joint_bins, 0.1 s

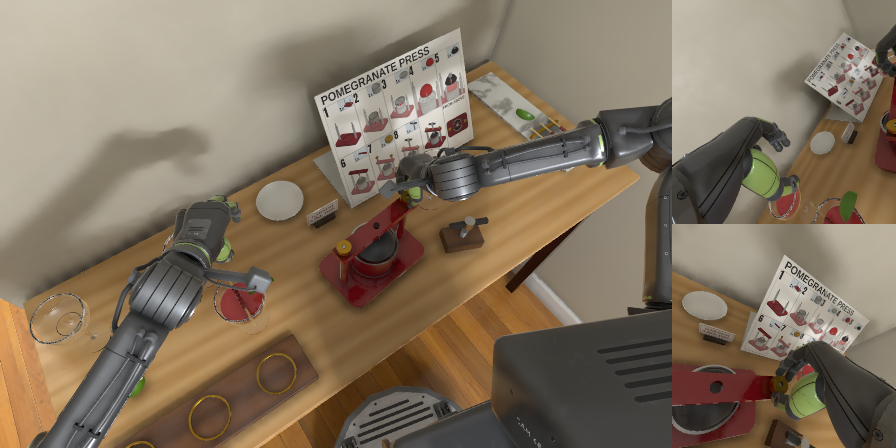R joints 115 30 -117 111 67 -67 94, 506 -95 194, -1 1 -100, 99 -11 -1, 21, tips 15 29 124, 24 65 125, 5 65 124, -10 43 56, -22 42 51. L joints 111 79 -94 126 73 -53 36, 470 262 307, 30 -10 -95, -89 32 -31, 44, tips 15 -18 124, 24 -77 125, 7 -76 125, -10 -41 66, -21 -40 59. Torso joints 458. Base. Camera 96 190 915, 48 -15 -87, -33 -94 -2

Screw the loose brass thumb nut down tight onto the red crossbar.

127 114 128 116 142 107 160 15 128 128 128 128 128 128 128 128 128 128 128 128 128 128 128 128 128 128 128 128 128 128 116 128 128 128 128 128 128 128 128 128 128 128 128 128 128 128 128 128 128 128
